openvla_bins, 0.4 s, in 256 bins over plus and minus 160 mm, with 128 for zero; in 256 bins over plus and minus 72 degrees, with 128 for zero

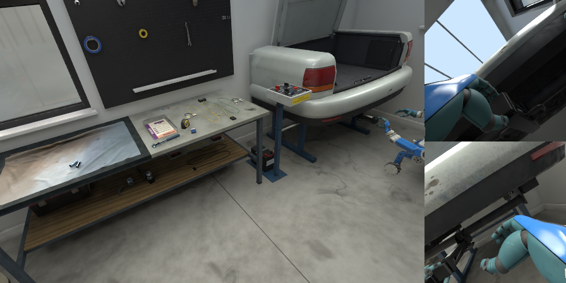R 1808 -263 2163, -95 28 15, -6 -62 79, 48, tips 16 15 124, 21 78 125, 4 78 126. L 1582 -194 2143, -47 -42 78, 13 84 53, 42, tips 15 -18 124, 22 -75 126, 5 -76 125. Base. Camera 1262, -10 -85 -52

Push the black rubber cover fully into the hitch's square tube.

128 128 128 128 128 128 128 128 128 128 128 128 128 128 128 128 128 129 128 127 128 128 134 126 158 136 129 107 133 128 115 130 128 128 128
